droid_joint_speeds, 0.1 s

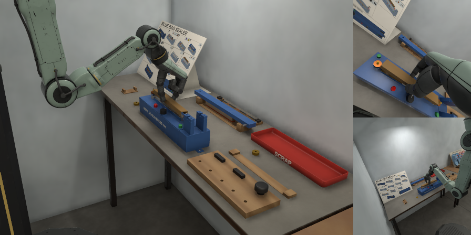R joints 7 -1 121 0 -92 -1, 514 -35 108, -15 1 -99, 98 -10 -15, 12, tips 21 35 148, 21 77 150, 8 54 76, -13 52 68. Torso joints 686. Base. Camera -225 -1154 671, 51 74 -43, 83 -56 2

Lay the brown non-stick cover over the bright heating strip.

[-0.05, 0.09, -0.12, -0.11, -0.11, 0.04, 1.00, 0.000, 0.000, 0.000, 0.000, 0.000, 0.000, 0.000, 0.000, 0.000, 0.000, 0.000, 0.000, 0.000, 0.000, 0.000, 0.00]
